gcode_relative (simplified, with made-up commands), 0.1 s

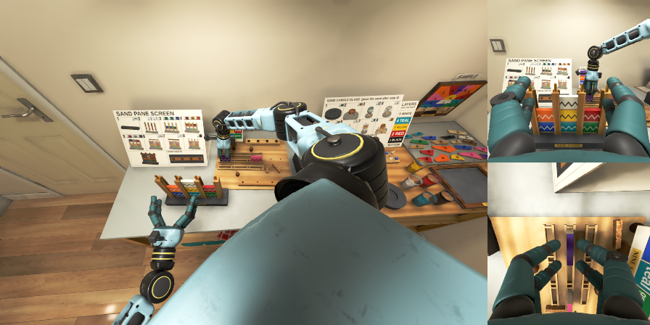R 523 -380 83, 5 5 -100, 66 -75 -1, 22, tips 18 -19 131, 19 19 131, -19 19 131, -19 -19 131. L 398 -54 249, 65 -75 8, -75 -66 0, 110, tips 19 63 131, 19 -63 131, -19 -63 131, -19 63 131. Base. Head -49 55. Camera 101 -55 760, 37 -43 -82, -75 -66 0

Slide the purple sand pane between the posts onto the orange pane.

T2 G91 G1 X0.0 Y0.0 Z0.0 A0.0 B0.0 C0.0 S109.6
